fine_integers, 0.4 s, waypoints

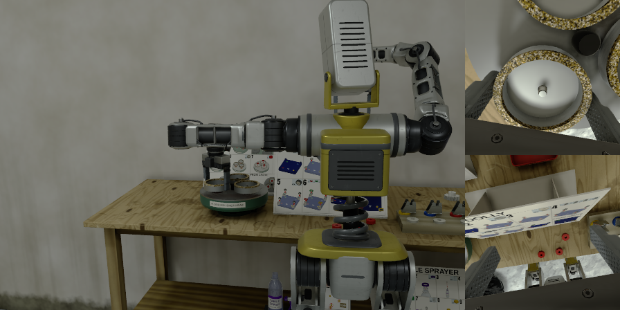R 479 -41 382, 1 0 -100, 0 -100 0, 110. L 367 471 115, 0 0 -100, -58 -82 0, 100. Base. Camera -1278 116 594, 96 17 -21, 17 -99 -3
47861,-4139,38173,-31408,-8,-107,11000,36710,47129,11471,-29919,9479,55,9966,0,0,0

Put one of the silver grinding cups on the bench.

47815,-4188,38203,-31410,-6,-7,11000,36424,48251,15172,-29947,9295,-11,8960,9,23,3
